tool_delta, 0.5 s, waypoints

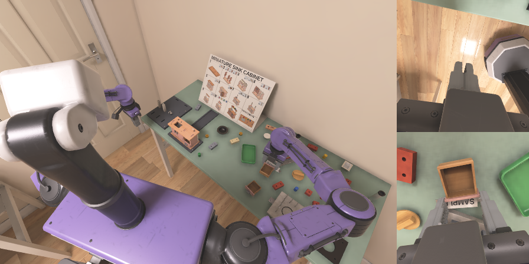R 303 836 466, 1 100 0, -79 0 62, 53. L -373 771 694, 0 100 0, 72 0 -69, 5. Base. Camera 865, -4 78 63, 100 5 0

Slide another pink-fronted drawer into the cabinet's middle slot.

R524543466500500538490 L500500500500500500503 B501500500
